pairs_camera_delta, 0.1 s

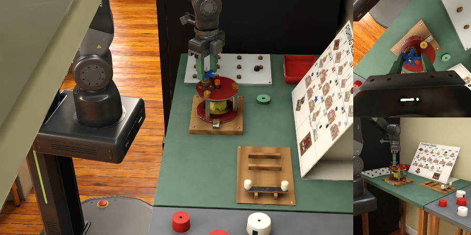R 91 -135 1715, 4 81 58, 67 -46 59, 48. Base. Camera 1041, -4 -81 -58

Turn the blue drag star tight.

position x=+1 y=+1 z=-2 rotation rx=+0.7 ry=+23.1 rz=+16.8 grip=-10 | base forward=+0 left=+0 turn_left=+0.0
